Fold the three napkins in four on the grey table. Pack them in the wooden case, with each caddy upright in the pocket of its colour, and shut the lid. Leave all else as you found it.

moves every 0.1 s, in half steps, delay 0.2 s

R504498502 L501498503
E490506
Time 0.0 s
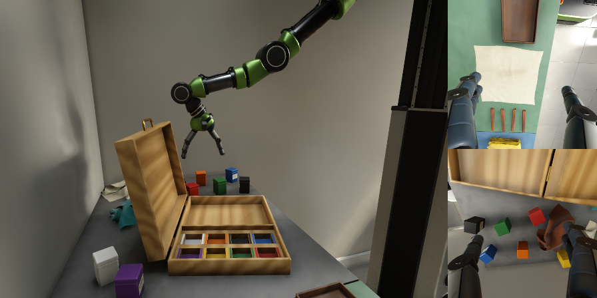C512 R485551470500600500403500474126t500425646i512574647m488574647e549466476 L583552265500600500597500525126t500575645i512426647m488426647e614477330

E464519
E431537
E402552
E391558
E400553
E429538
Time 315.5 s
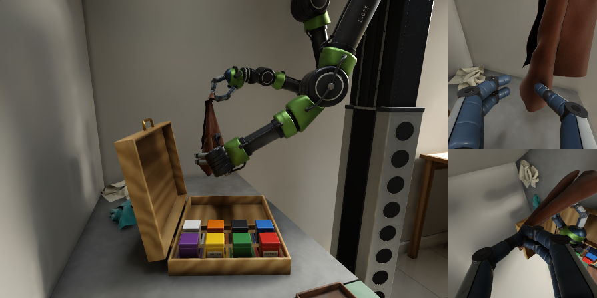C512 R495498489428559464565576494000t500495642i512505645m488506645e629492533 L487556474447520582584500554038t500528646i512473647m488473647e571493414

L491502533
L491500533
L491500533
L490500531
L492500526
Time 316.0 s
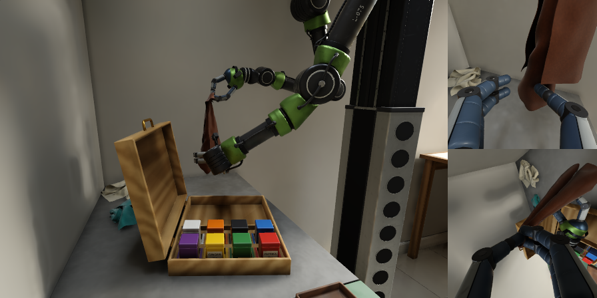C512 R495498489428559464565576494000t500495642i512505645m488506645e629492533 L485557481447520582584500554038t500528646i512473647m488473647e567491417

L495500521
L496498512
hold
hold
L503498501
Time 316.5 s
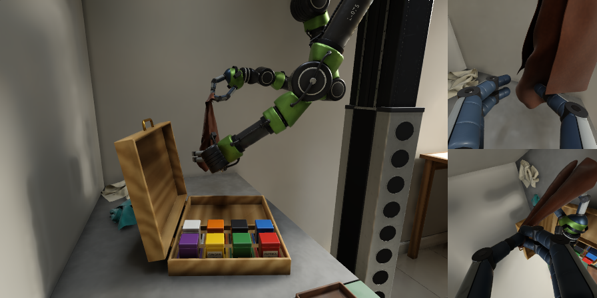C512 R495498489428559464565576494000t500495642i512505645m488506645e629492533 L483557485447520582584500554038t500528646i512473647m488473647e563489419

hold
hold
hold
hold
hold
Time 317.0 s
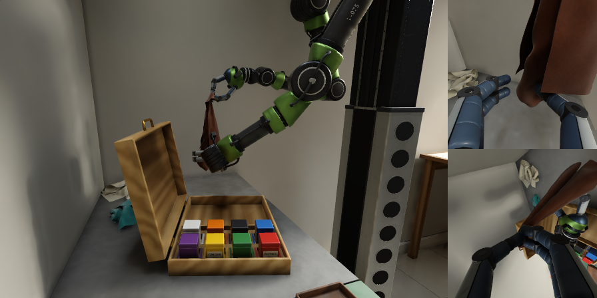C512 R495498489428559464565576494000t500495642i512505645m488506645e629492533 L483557485447521582584500554038t500528646i512473647m488473647e563489419

hold
hold
hold
hold
hold
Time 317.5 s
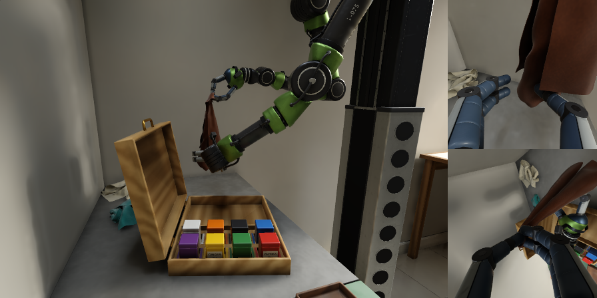C512 R495498489428559464565576494000t500495642i512505645m488506645e629492533 L483557485447521582584500554038t500528646i512473647m488473647e563489419

L501498502
L498494505
L494492508
L493488511
L492486513
L492484513
L494482513
L494482513
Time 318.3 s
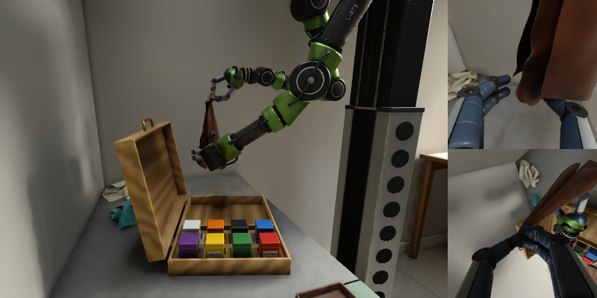C512 R495498489428559464565576494000t500495642i512505645m488506645e629492533 L483556487447520582584500554038t500528646i512473647m488473647e562489420

L496480512
L495480510
L497480510
L497480510
L497478510
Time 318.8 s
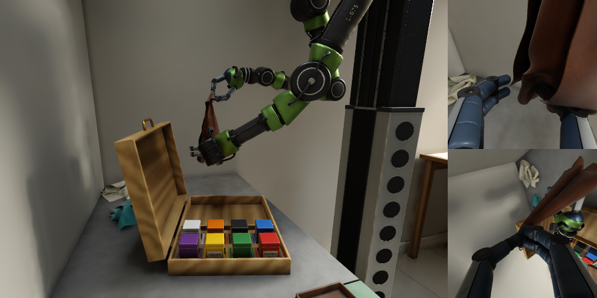C512 R495498489428559464565576494000t500495642i512505645m488506645e629492533 L481553489447521582584500554038t500528646i512473647m488473647e563489421

L498478507
L498480507
L499484504
hold
hold
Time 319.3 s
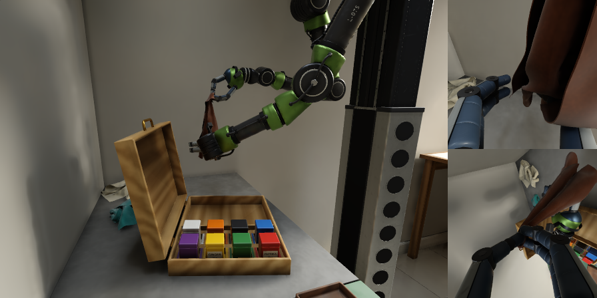C512 R495498489428559464565576494000t500495642i512505645m488506645e629492533 L480549491447521582584500554038t500528646i512473647m488473647e566490421

hold
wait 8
L503504497
L506512494
L509522488
L511530483
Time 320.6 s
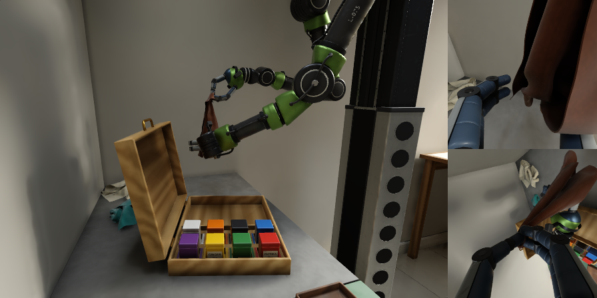C512 R495498489428559464565576494000t500495642i512505645m488506645e629492533 L480548492447521582584500554038t500528646i512473647m488473647e566491421

L515532476
L515530471499500498500t500501500i500499500m500499500
L517522464
L518514460497500497500t500502500i500498500m500498500
L518508455
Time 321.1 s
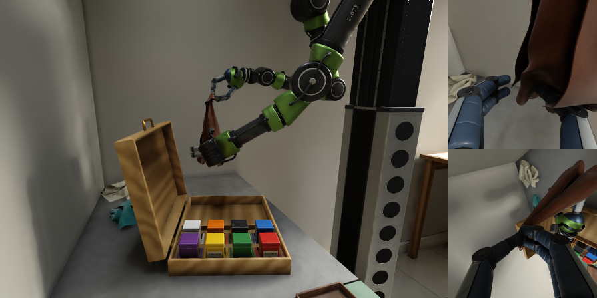C512 R495498489428559464565576494000t500495642i512505645m488506645e629492533 L482554488447521582584500554039t500529646i512473647m488473647e564490420

L518502455495500498500t500503500i500497500m500497500
L517500453t500502500i500498500
L515500454t500503500i500497500
L513498453497500499500m500498500
L507496453t500502500i500498500m500498500
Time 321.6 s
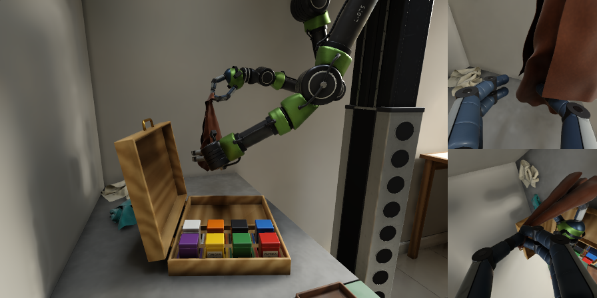C512 R495498489428559464565576494000t500495642i512505645m488506645e629492533 L485555479447523582584500554045t500531646i512470647m488470647e568492417

L500490453
L495490455t500501500i500499500
L493488462m500499500
L494490470
L495492480
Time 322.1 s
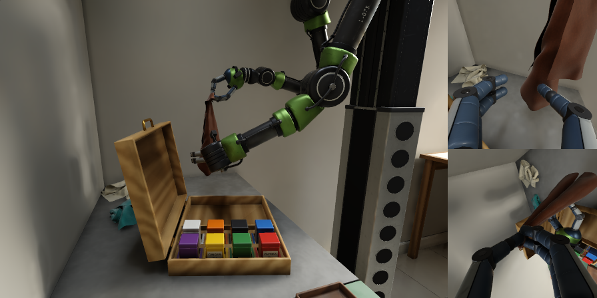C512 R495498489428559464565576494000t500495642i512505645m488506645e629492533 L485555470448525582584500554049t500534646i512468647m488468647e571493414

L499496490
hold
hold
hold
hold
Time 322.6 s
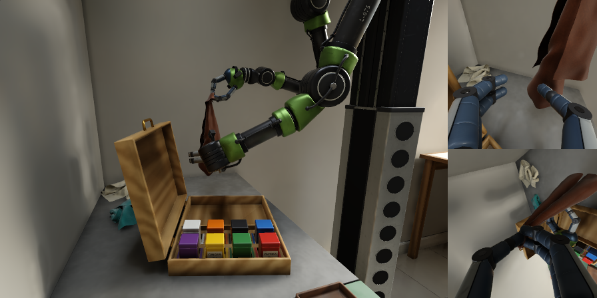C512 R495498489428559464565576494000t500495642i512505645m488506645e629492533 L484554467448525582584500554049t500534646i512468647m488467647e571493412

hold
hold
hold
hold
hold
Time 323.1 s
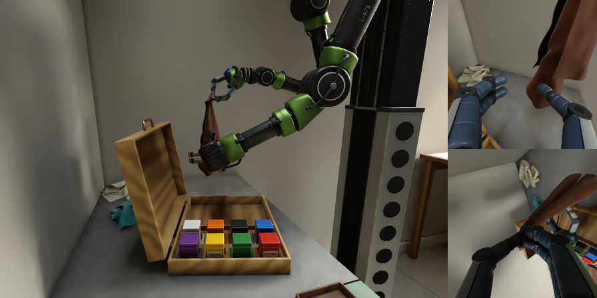C512 R495498489428559464565576494000t500495642i512505645m488506645e629492533 L484554467448525582584500554049t500534646i512468647m488467647e571493412

hold
hold
hold
hold
hold
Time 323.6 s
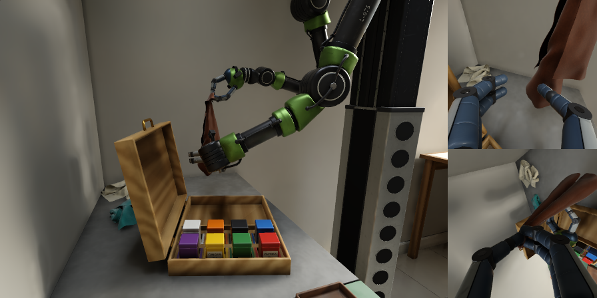C512 R495498489428559464565576494000t500495642i512505645m488506645e629492533 L484554467448525582584500554049t500534646i512468647m488467647e571493412

hold
hold
hold
hold
hold
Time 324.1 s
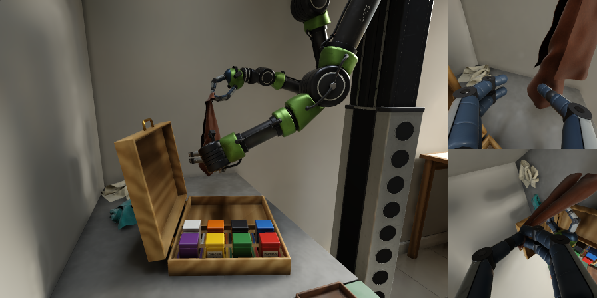C512 R495498489428559464565576494000t500495642i512505645m488506645e629492533 L484554467448525582584500554049t500534646i512468647m488467647e571493412

hold
hold
hold
hold
hold
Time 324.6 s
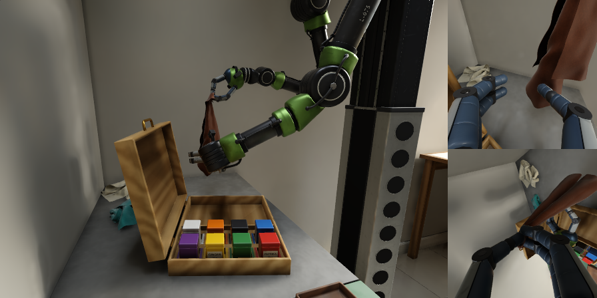C512 R495498489428559464565576494000t500495642i512505645m488506645e629492533 L484554467448525582584500554049t500534646i512468647m488467647e571493412

hold
hold
hold
hold
hold
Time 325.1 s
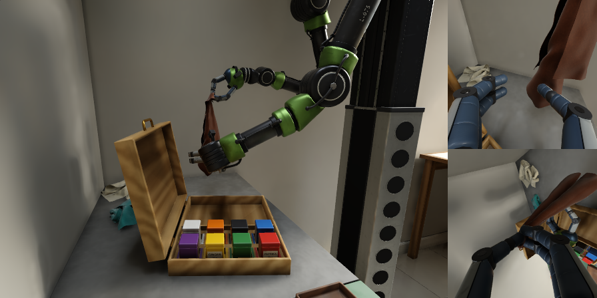C512 R495498489428559464565576494000t500495642i512505645m488506645e629492533 L484554467448525582584500554049t500534646i512468647m488467647e571493412

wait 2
L503494501m500501500
L503490501503502501500
L501482504t500496499i500503499m500503499
L501476504505504502500t500497500i500503500m500504500
L500472506505504502500t500496500m500503500
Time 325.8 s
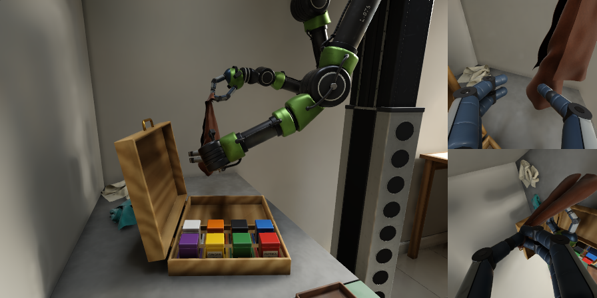C512 R495498489428559464565576494000t500495642i512505645m488506645e629492533 L484553467448524582584500554049t500534646i512468647m488468647e571493412

L501474508506504504500t500492498i500506499m500506499
L499478515506504504500t500499500i500501500m500501500
L497484520t500494499i500505499m500505499
L496488525503502503500t500502501i500499500m500499500
L495494527t500497500i500503500m500503500
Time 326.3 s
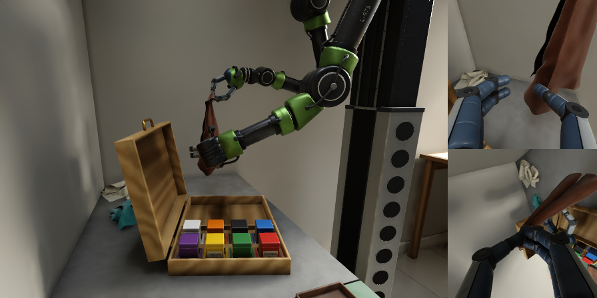C512 R495498489428559464565576494000t500495642i512505645m488506645e629492533 L483548469449520584586500552037t500527645i512472646m488473646e571493413

L495496527t500502501i500499501m500499501
L493498528
L493498528
L493498528
L495498527t500501500
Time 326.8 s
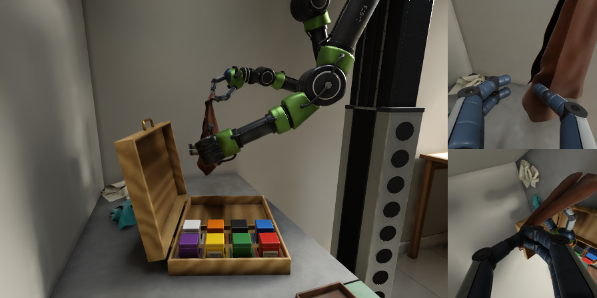C512 R495498489428559464565576494000t500495642i512505645m488506645e629492533 L482548474450519584586500551036t500527645i512473647m488474647e569492414

L495500527
L495500527
L493498528
L493498528
L493498528
